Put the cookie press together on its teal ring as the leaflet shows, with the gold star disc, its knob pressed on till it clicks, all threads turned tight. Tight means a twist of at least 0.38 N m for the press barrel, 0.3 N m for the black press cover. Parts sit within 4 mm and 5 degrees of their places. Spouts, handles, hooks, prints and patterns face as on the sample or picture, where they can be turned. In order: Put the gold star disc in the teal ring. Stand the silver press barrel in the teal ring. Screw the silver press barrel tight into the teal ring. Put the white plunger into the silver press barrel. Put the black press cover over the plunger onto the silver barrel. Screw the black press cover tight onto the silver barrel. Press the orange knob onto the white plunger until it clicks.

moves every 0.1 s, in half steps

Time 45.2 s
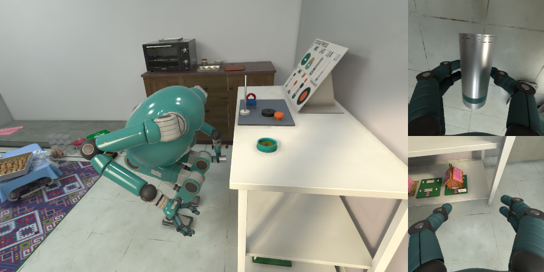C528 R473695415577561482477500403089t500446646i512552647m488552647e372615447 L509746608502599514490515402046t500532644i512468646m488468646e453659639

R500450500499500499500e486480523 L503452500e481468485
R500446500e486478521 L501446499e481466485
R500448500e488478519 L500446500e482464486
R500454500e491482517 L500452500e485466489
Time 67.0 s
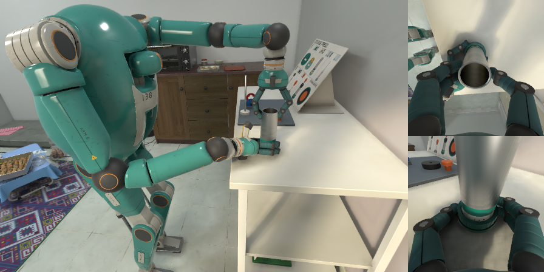C528 R547605419579529554559488420062t500461645i512537646m488543647e430589367 L548577420500600500591500459044t500530644i512469646m488469646e513517486

L500508500501596499500e500494500
L500508500500574500500
L500508500500548500500
hold
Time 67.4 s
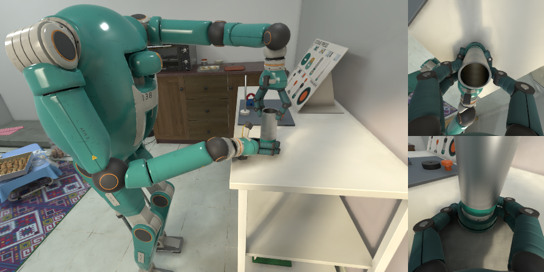C528 R547605419579529554559488420062t500461645i512537646m488543647e430589367 L548577419500600500562500421044t500530644i512469646m488469646e513516485

hold
L500508500499500499500
hold
L500508500500500500500t500466487i500529491m500530490
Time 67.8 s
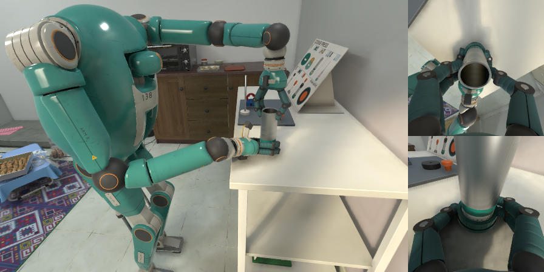C528 R547605419579529554559488420062t500461645i512537646m488543647e430589367 L548577419500600500561500421044t500530644i512469646m488469646e513516485

hold
hold
L499506501t500482495i500515497m500516497
L500502503t500499500i500500501m500500501
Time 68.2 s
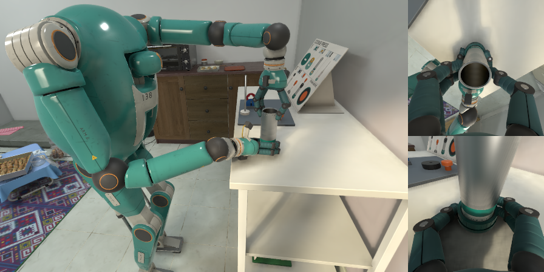C528 R547605419579529554559488420062t500461645i512537646m488543647e430589367 L548577420500600500561500421045t500531645i512469646m488469646e513516485

L501502501t500501500i500498500m500498500
L500500500500494500500t500502500i500497500m500497500
L500502500500472500500t500503499i500497499m500496499
L500502500500444500500t500507500i500492500m500493500
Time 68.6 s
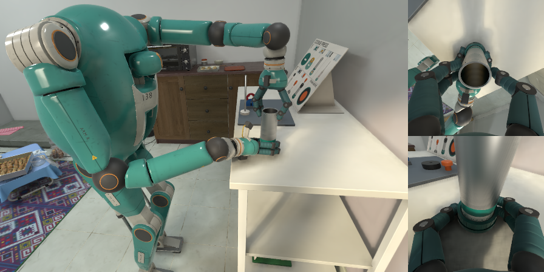C528 R547605419579529554559488420062t500461645i512537646m488543647e430589367 L548577420500600500572500431052t500534644i512466646m488465647e513516485

L501502501499418501500t500509500
L500500500499400501500t500507501e500500503
L499500501501394501500t500503501i500498500
L499500501501392501500
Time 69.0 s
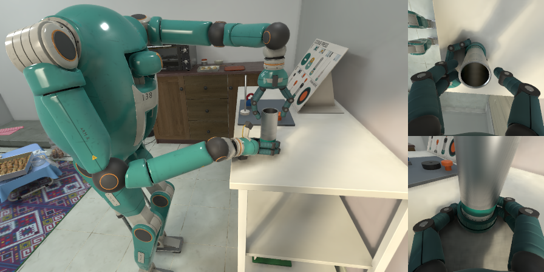C528 R548605419579529554559488420062t500461645i512537646m488543647e430589367 L548576420500600500600500498065t500542645i512460646m488460647e513516486

L499502501499392501500
L500502503499392501500
L500502503500390503500e499502501
L499502501500390503500
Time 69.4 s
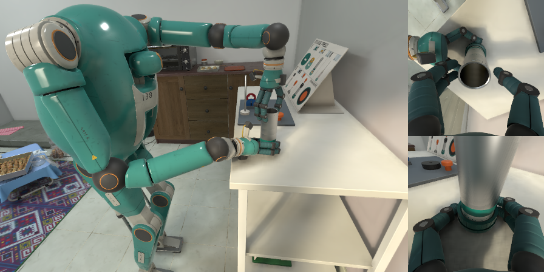C528 R548605419579529554559488420062t500461645i512537646m488543647e430589367 L548576420500600500569500573064t500541646i512460646m488460647e513518486

L497500500501392501500
L497502500501392501500
L499500499499392501500
L497502500499392501500
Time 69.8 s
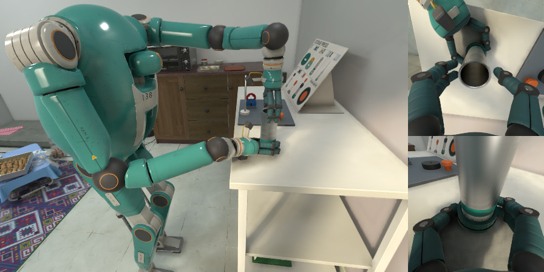C528 R548605419579529554559488420062t500461645i512537646m488543647e430589367 L548576420500600500494500600064t500541646i512460646m488460647e513520486

L499502501501390501500e500504500
L499500499500390503500
L500500497499392501500
L500500497500392500500
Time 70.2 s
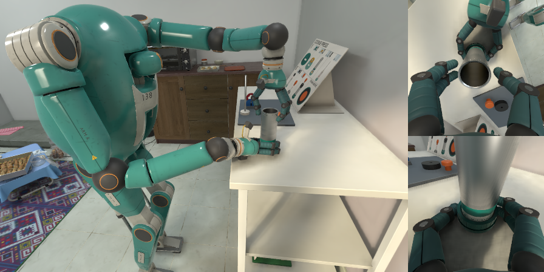C528 R547605419579529554559488420062t500461645i512537646m488543647e430589367 L547576420500600500422500563064t500541646i512460646m488460647e512521486

L500500500501392501500
L500502500500392503500e497504497
L501502499499392501500
L500500497500392500500
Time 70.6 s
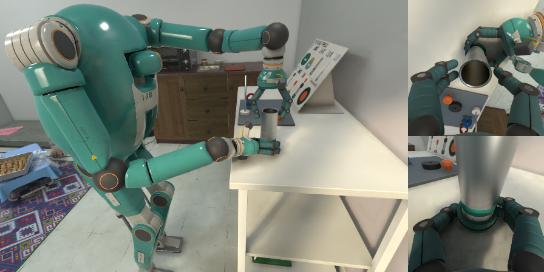C528 R548605419579529554559488420062t500461645i512537646m488543647e430589367 L548576420500600500401500486064t500541646i512460646m488460647e512523485

L500502497500392503500
L501500499500392503500
L503500500500390500500
L503502500500390500500e499506499
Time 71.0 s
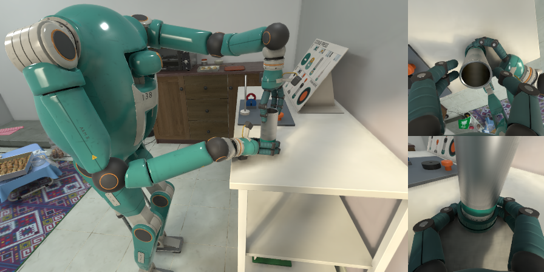C528 R548605419579529554559488420062t500461645i512537646m488543647e430589367 L548577419500600500443500418064t500541646i512460646m488460647e511526484

L500500500500392503500
L501500501501396501500
L503502500500414500500
L503500500500438500500
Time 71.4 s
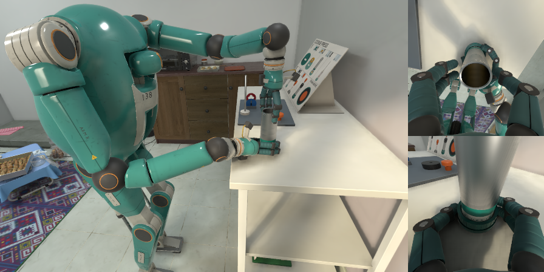C528 R547605419579529554559488420062t500461645i512537646m488543647e430589367 L548577419500600500510500401064t500541646i512460646m488460647e510528483

L500500500500468500500
L500500500500490500500
L500500500
hold
Lt500497500i500503500m500503500
Lt500494500i500505500m500505500
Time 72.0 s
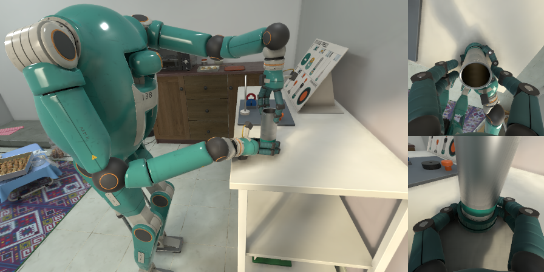C528 R547605419579529554559488420062t500461645i512537646m488543647e430589367 L548577419500600500519500402064t500541646i512460646m488460647e510528483

L499498501t500497500i500503500m500503500
Lt500495500i500505500m500505500
Lt500495500i500505500m500505500
Lm500505500
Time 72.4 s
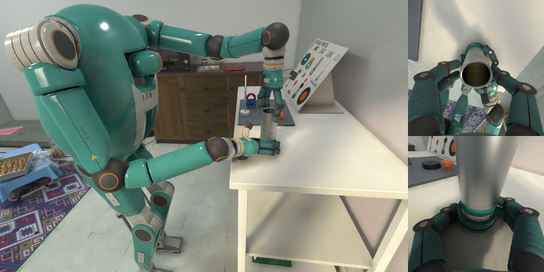C528 R547605419579529554559488420062t500461645i512537646m488543647e430589367 L548576420500600500519500402053t500535646i512465647m488465647e510528483

Lt500495500i500505500m500505500
Lt500501500i500505500m500505500
Lt500501500i500505500m500501500
Lt500493498i500504499m500505499
Lt500477494i500513497m500515496
Lt500465487i500523493m500525492
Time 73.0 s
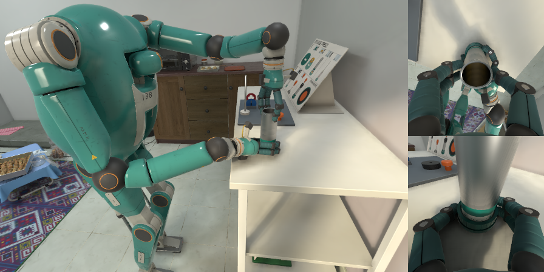C528 R547605419579529554559488420062t500461645i512537646m488543647e430589367 L548576420500600500519500402046t500533645i512470646m488469647e510528483

L500500500500504500500t500463485i500527491m500528491
L500500500500528500500t500463484i500528490m500529490
L500502500500556500500t500464485m500530490
L500502500500580500500i500529490e505488506
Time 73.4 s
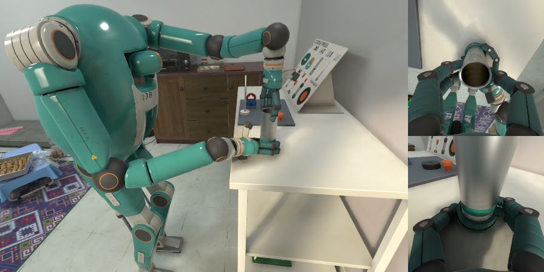C528 R547605419579529554559488420062t500461645i512537646m488543647e430589367 L548576419500600500497500400044t500531645i512470646m488469646e510528483

L499504501500598500500
L499506501499608499500
L499506501500610497500
L499508501501608499500
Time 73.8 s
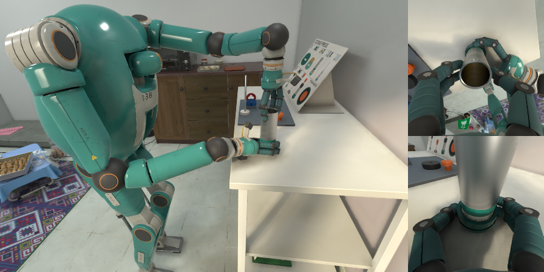C528 R547605419579529554559488420062t500461645i512537646m488543647e430589367 L548577419500600500428500431044t500531645i512470646m488470646e511526484

L499510501500608500500e503490506
L498510504500608500500e502490509
L498512504500608500500e502494509
L498514504501610499500
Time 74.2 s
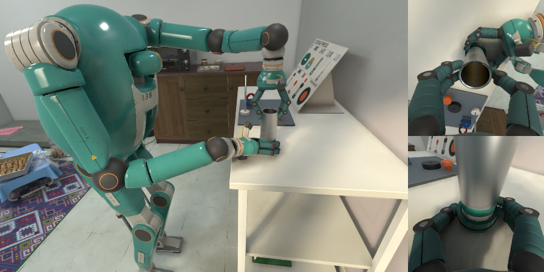C528 R547605419579529554559488420062t500461645i512537646m488543647e430589367 L547577419500600500400500506044t500531645i512470646m488469646e512523485

L498514504501610499500
L501514504500608500500
L501514504500608500500
L501514504501608499500
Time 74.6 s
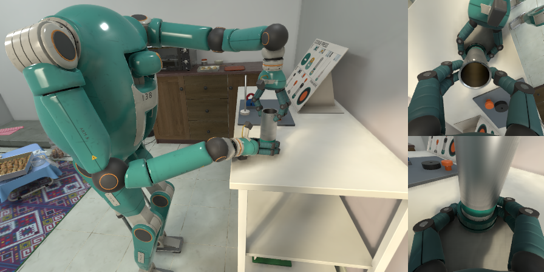C528 R547605419579529554559488420062t500461645i512537646m488543647e430589367 L547577420500600500437500577044t500530645i512470646m488469646e512522486

L501514504501608499500e501494504
L501514504501608499500e503492506
L501514504501610499500e501496504
L503514503500608500500e500500503
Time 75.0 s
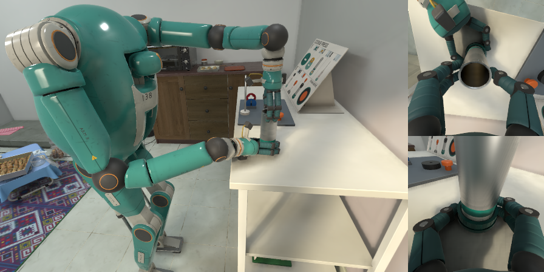C528 R547605419579529554559488420062t500461645i512537646m488543647e430589367 L548577420500600500514500599044t500530645i512470646m488469646e513519486

L503514503500608500500e500500503
L503514503500608500500e500500503
L503512503501610499500e499500501
L503512503501608499500
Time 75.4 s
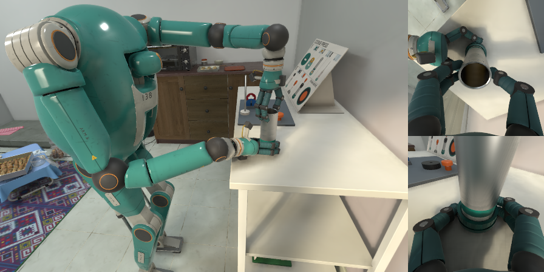C528 R547605419579529554559488420062t500461645i512537646m488543647e430589367 L548577420500600500582500557044t500530645i512470646m488469646e513518486

L503512500500608500500
L503512500500608500500
L501512501500610497500
L500512500500610497500e501496501
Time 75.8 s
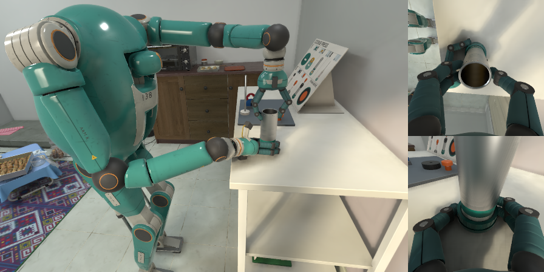C528 R547605419579529554559488420062t500461645i512537646m488543647e430589367 L548577420500600500598500478044t500530645i512470646m488469646e513517486

L501512499501604499500e501494499
L500512500501584499500e500500497
L500512500500562500500e499504501
L501512501500534500500
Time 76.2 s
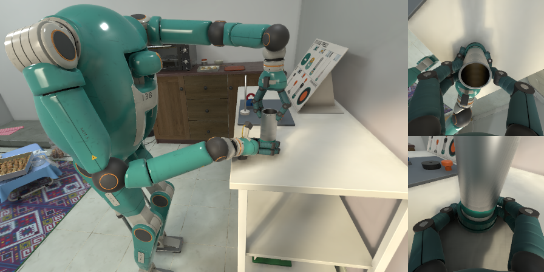C528 R547605419579529554559488420062t500461645i512537646m488543647e430589367 L548577420500600500565500424044t500530645i512470646m488469646e513516485

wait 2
L501508501t500473491i500522494m500523494
L501504501t500490498i500508499m500508499
L501502501t500501500i500499500m500499500
L501500501500496500500t500502500i500498500m500498500
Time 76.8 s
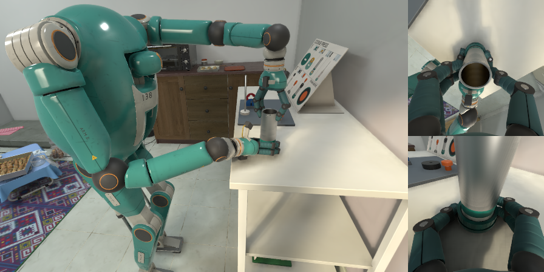C528 R547605419579529554559488420062t500461645i512537646m488543647e430589367 L548577420500600500561500421046t500532645i512469647m488468647e513516485

L501500501500472500500t500503500i500497500m500497500
L500502500500442500500t500503500i500496500m500496500
L499502501499414501500t500508500i500492500m500492500
L499500501499396501500t500508500m500494500
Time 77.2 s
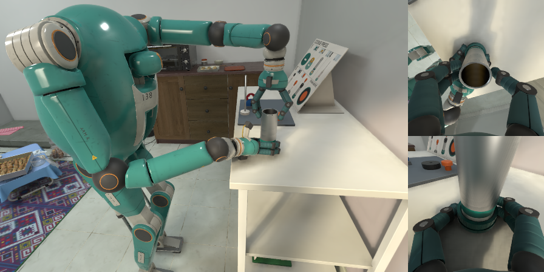C528 R548605419579529554559488420062t500461645i512537646m488543647e430589367 L548577420500600500587500451055t500536645i512465646m488464647e513516486

L500500503500390500500t500505500
L499502501501390501500e500500500
L499504501500388503500
L500502503499386501500
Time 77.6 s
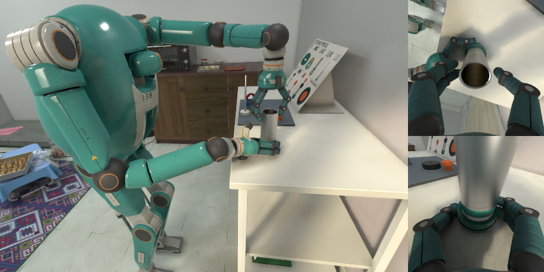C528 R548605419579529554559488420062t500461645i512537646m488543647e430589367 L548577420500600500595500532064t500541645i512460646m488460647e513517486

L499502501499388501500
L499500501500388503500
L497502500500388503500e499502499
L499502499501388501500
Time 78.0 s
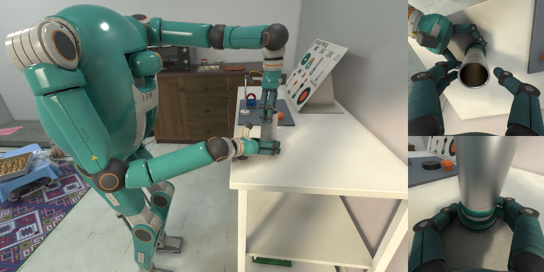C528 R548605419579529554559488420062t500461645i512537646m488543647e430589367 L548577421500600500538500593064t500541645i512460646m488460647e513519487

L499500499501388501500
L497502500499388501500
L497502500499388501500
L500502500500388503500e499506499
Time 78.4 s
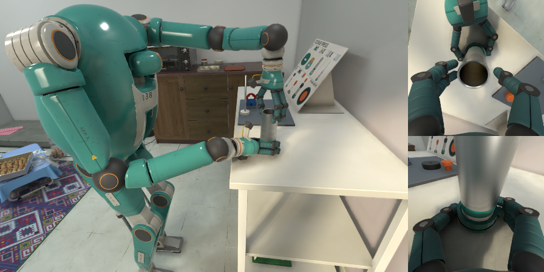C528 R548605419579529554559488420062t500461645i512537646m488543647e430589367 L547577420500600500455500589064t500541645i512460646m488460647e513521487

L499502499500388503500
L500500497500388500500
L500500497500388500500
L500500500500388503500
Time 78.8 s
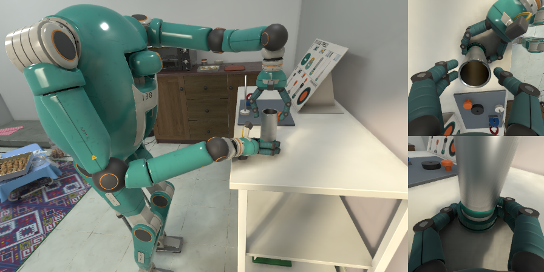C528 R548605419579529554559488420062t500461645i512537646m488543647e430589367 L547577420500600500403500525064t500541645i512460646m488460647e512523486

L500502500500388503500e500506497
L500502497500392500500
L501500499500412500500
L501500499499436501500
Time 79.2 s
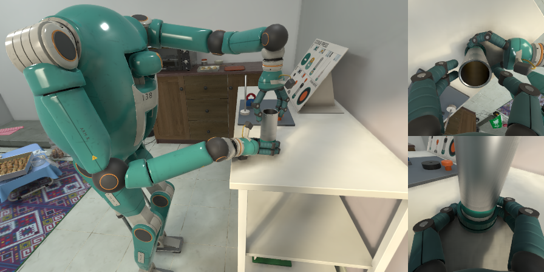C528 R547605419579529554559488420062t500461645i512537646m488543647e430589367 L547577420500600500413500450064t500541645i512460646m488460647e512524485

L500500500500466500500
L500500500
hold
hold
L501500499t500497500i500503500m500503500
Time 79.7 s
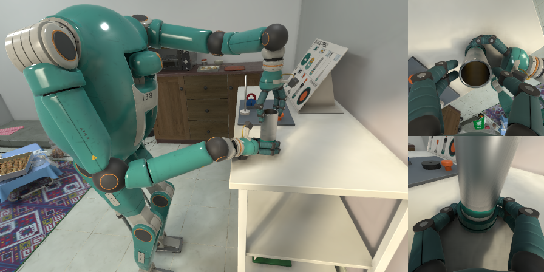C528 R547605419579529554559488420062t500461645i512537646m488543647e430589367 L548577420500600500422500438064t500541645i512460646m488460647e512525485

Lt500493500i500505500m500505500
L500500497t500497500i500503500m500503500
Lt500495500i500505500m500505500
Lt500495500i500505500m500505500
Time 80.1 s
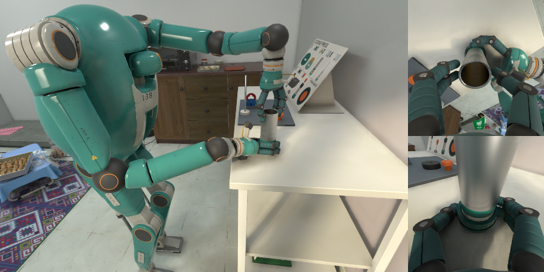C528 R547605419579529554559488420062t500461645i512537646m488543647e430589367 L548577419500600500422500438056t500537645i512464647m488464647e512525484

Lm500505500
Lt500496500i500505500m500505500
Lt500499500i500505500m500501500
Lt500497500i500503500m500503500
L500500500t500482496i500513497m500514497
Lt500469489i500523493m500524493
L500500500500504500500t500464485i500528491m500529491
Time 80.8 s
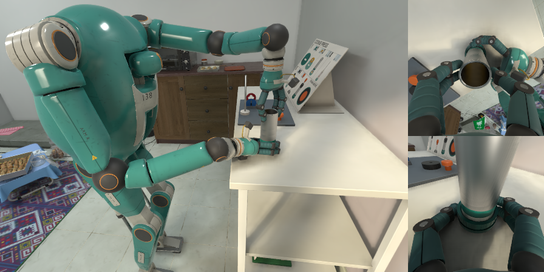C528 R547605419579529554559488420062t500461645i512537646m488543647e430589367 L548577419500600500422500438045t500531645i512469646m488468647e512525484

L500500500500528500500m500528491
L500502500500556500500t500465484i500529490m500530490
L500504503500582500500t500465485
L500506503500602500500e503488506
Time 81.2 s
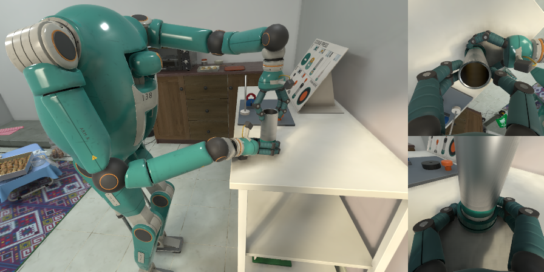C528 R547605419579529554559488420062t500461645i512537646m488543647e430589367 L547577419500600500404500473044t500530645i512469646m488469646e512524485

L500508503501610499500
L501510501501612499500
L501512501500612500500
L503514503500612500500
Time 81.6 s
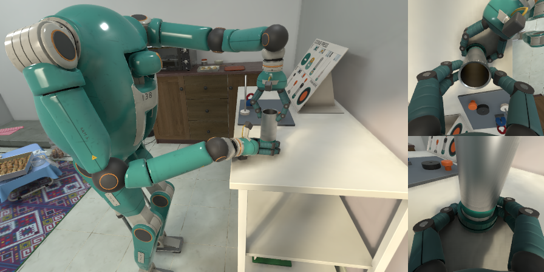C528 R547605419579529554559488420062t500461645i512537646m488543647e430589367 L547577420500600500415500553044t500530645i512470646m488469646e512522485

L503514503500612497500e501494504
L503514503500612497500e501492504
L504514502500610500500e501496501
L503514500500610500500
